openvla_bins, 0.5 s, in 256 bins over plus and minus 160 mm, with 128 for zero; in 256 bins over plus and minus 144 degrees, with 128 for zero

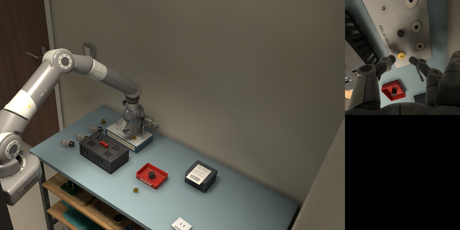R -205 90 1857, -3 79 62, 85 -30 43, 34, tips 0 -30 176, 30 124 158, 0 28 178, -30 124 157. Base. Camera 1272, 9 -81 -58

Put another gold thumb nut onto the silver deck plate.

74 49 141 129 122 124 56 128 128 128 128 128 128 128 128 128 128 128 128 128 128 128
